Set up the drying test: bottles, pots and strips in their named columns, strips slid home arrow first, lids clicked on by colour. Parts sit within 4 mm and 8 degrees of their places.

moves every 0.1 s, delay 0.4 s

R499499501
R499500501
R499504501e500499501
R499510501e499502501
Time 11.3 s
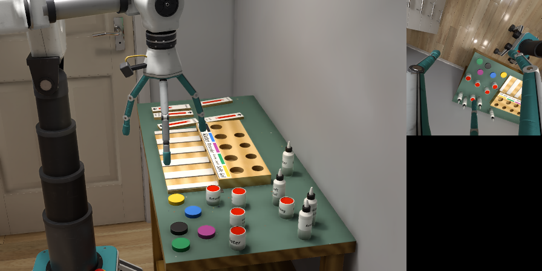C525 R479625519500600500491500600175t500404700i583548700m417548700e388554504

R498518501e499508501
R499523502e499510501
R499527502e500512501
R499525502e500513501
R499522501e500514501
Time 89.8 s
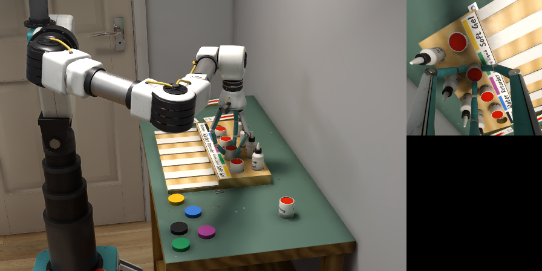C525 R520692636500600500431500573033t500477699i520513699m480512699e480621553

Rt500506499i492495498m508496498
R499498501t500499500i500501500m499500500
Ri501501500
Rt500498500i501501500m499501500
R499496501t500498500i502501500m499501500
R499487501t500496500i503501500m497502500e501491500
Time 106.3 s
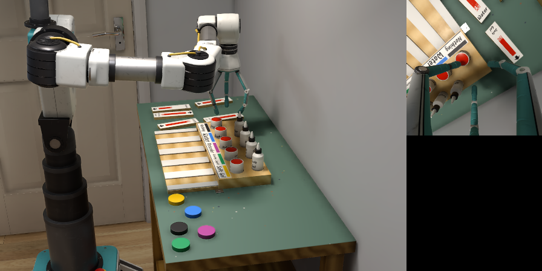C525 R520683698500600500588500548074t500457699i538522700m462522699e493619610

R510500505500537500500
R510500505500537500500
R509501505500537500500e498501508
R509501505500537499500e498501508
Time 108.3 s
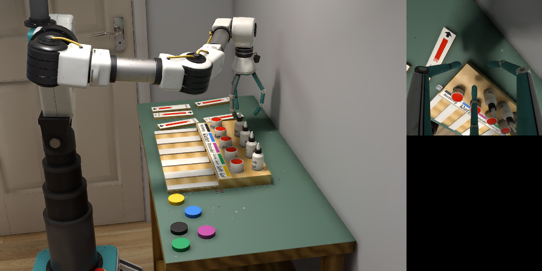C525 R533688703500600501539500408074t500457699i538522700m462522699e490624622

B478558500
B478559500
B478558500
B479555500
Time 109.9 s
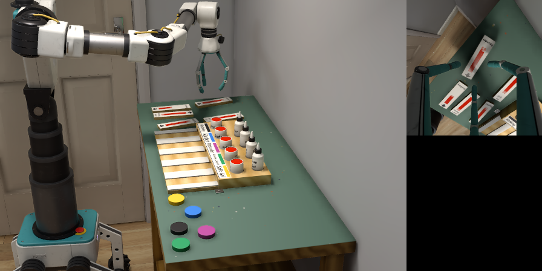C525 R503688764500600500539500408074t500457699i538522700m462522699e461624682

hold
hold
R505506500
R511515500
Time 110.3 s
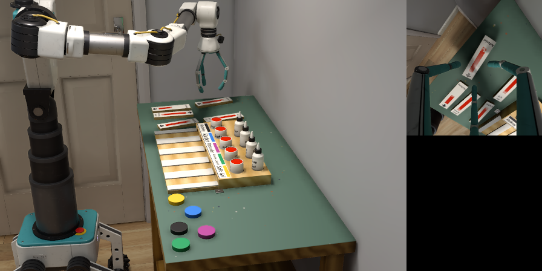C525 R503688765500600500539500408074t500457699i538522700m462522699e461624683

R513528500
R511535500
R505534501
R502528501
R500517501
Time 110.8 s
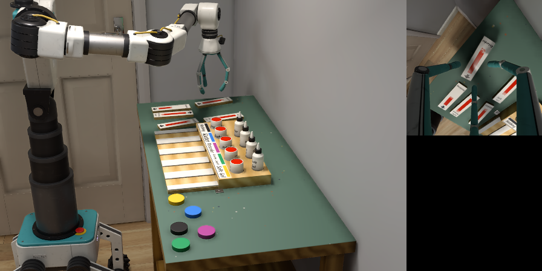C525 R505690765500600500539500408074t500457699i538522700m462522699e460624684

R499508500500501500500
hold
R499500500
hold
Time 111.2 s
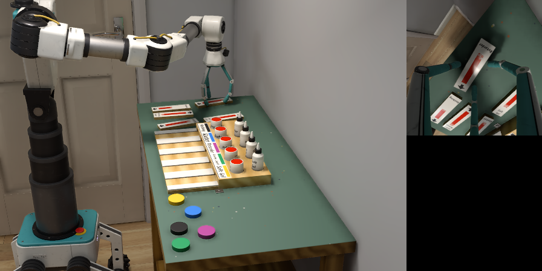C525 R508702765500600500539500408074t500457699i538522700m462522699e458630687

Rt500503500i497499500m502498500
Rt500508500i493496500m507496500
Rt500512500i489494500m510494500
Rt500512500m510494500
R498499501t500505500i490494500m510494500
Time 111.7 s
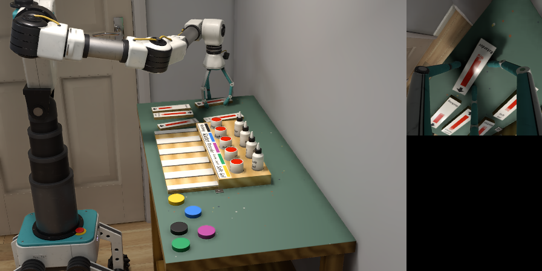C525 R508704765500600500538500408074t500457699i538521699m462522699e458631687

Rt500499500i500501500m504497500
Rt500499500i501500500m505497500
Rm505496500
Rt500506499i493496499m506496499
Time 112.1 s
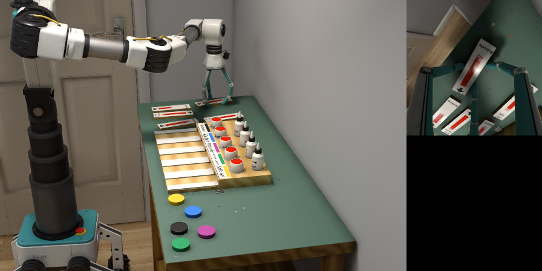C525 R508704765500600500538500408055t500467700i530517699m470517699e458631687

Rt500511498i487493498m511493497
R499498500500498500500t500514497i483491496m514491495
R497488493500491500500i489492497m514490496
R495477484500481500500t500514497i491491497m511490497e508488478
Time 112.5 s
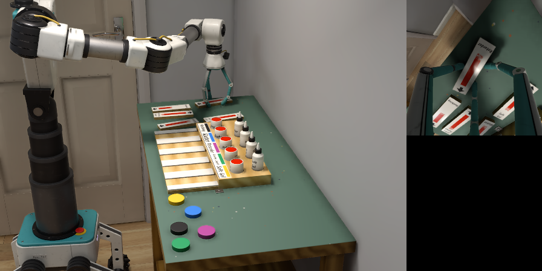C525 R508704765500600500538500408054t500466700i529517700m473517700e458631687

R492470470500472500500t500513497i492490497m508490497e511486461
R489471458500465500500i489491497m510491497e511487449
R487476449500462501500e509491442
R487480445500461502500i496492498m503492498e505493441
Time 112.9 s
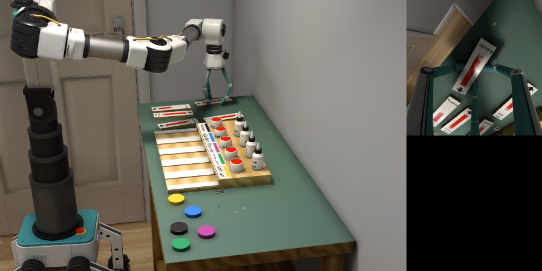C525 R508703764499600500542500409044t500468699i522515699m479515698e458631686

R486483444500461502500i501492499m500491499e501493442
R486483445500462502500i498493498m504492498
R485484445500461501500
R486485445500461501500t500511498i494497499m510490497
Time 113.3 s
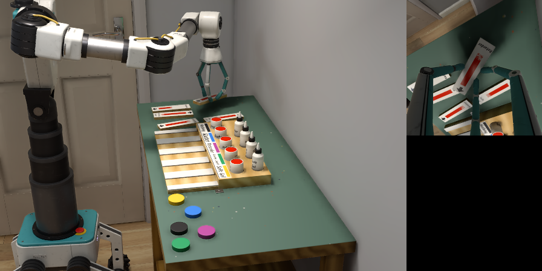C525 R505693751500600500574500432036t500467699i515514697m485515697e462626669

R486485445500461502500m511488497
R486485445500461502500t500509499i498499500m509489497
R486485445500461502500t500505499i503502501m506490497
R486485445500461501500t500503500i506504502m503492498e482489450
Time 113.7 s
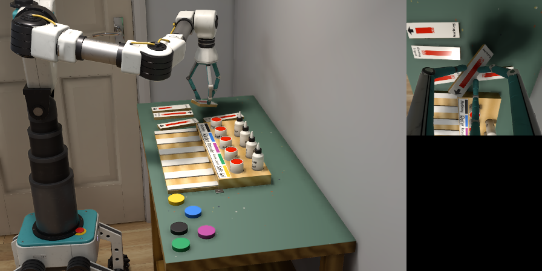C525 R500688730499600500597501475031t500473698i513507696m482516698e462624647

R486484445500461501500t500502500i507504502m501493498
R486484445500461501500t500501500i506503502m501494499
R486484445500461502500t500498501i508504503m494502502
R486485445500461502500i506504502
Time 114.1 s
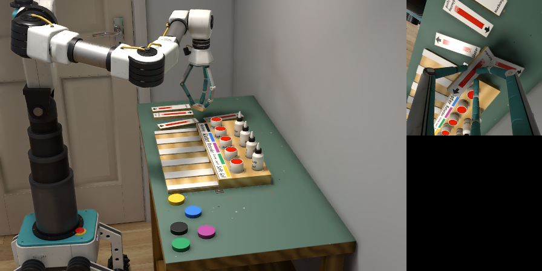C525 R495683712498600500598502518027t500475698i510505695m482516699e457621628

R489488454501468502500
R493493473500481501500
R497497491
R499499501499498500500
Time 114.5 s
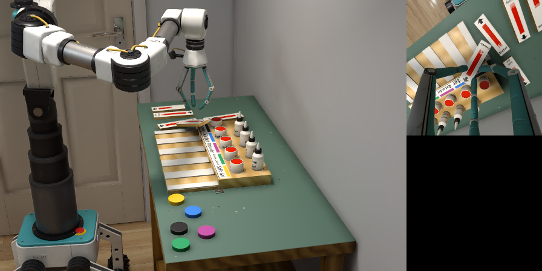C525 R490677689497600500575502567031t500476699i519510698m482510698e448618610

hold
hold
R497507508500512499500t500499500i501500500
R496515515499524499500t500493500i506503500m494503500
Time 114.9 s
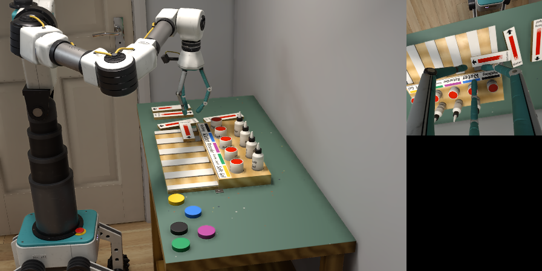C525 R487675677496600500553502585039t500474699i522513700m478513700e442616601

R495521521499532498500t500488500i510506500m489506500
R495522522499535498500t500484500i514508500m486508500
R495522522500535498500
R494522522500535498500
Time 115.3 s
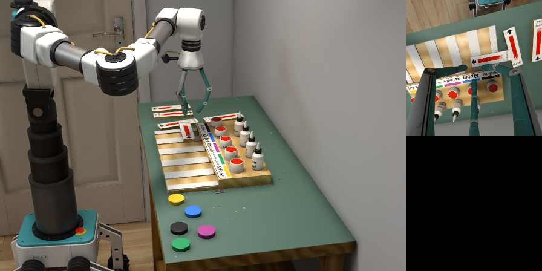C525 R487675678497600499555503583039t500474699i523513700m478513700e442616602

R494522522500535498500
R495520520500532498500
R496513514500522499500e502507505
hold
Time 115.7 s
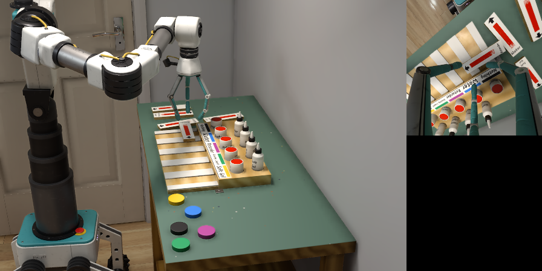C525 R486682684498600499581502558067t500460700i534520700m466520700e444621605

hold
R499499501
hold
hold
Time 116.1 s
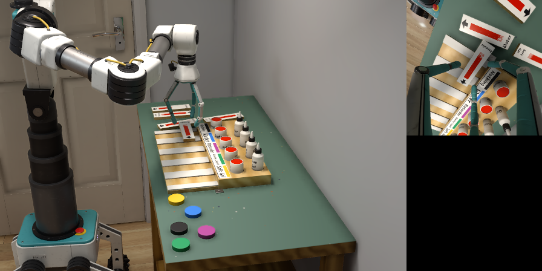C525 R485690691500600499598501521074t500456700i538522700m463521700e446626610

R499501501
R499503501
R499505501
R499506501
R499506501
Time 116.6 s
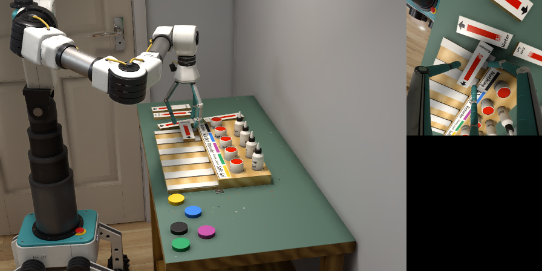C525 R484691692500600500599500515074t500456699i538522700m463521700e447626610

R499506501
R499506501
R499506501500500499500
R499506501
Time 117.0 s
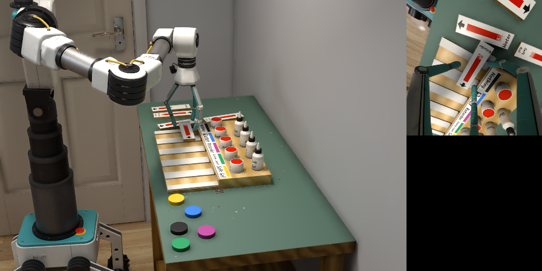C525 R484693692499600500599501516074t500456700i538522700m463521700e446627610

R498505501
R499505501
R499505501
R499506501
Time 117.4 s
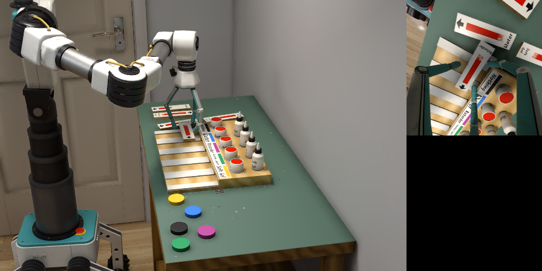C525 R485696692500600500599500516074t500456699i538522700m463521700e446628610

R499506501
R499506501
R499506501
R499505501
